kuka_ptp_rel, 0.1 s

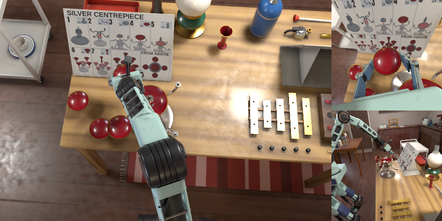R joints -19 30 4 104 -26 9 26, 642 240 187, 58 20 -79, 34 -94 2, 83. Torso joints 340. Base. Camera 69 57 1381, 35 2 -94, 7 -100 1

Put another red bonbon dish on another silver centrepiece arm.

PTP_REL {A1 -0.26, A2 0.28, A3 -0.35, A4 0.07, A5 -0.07, A6 -0.38, A7 0.15}
GRIP(73.4)
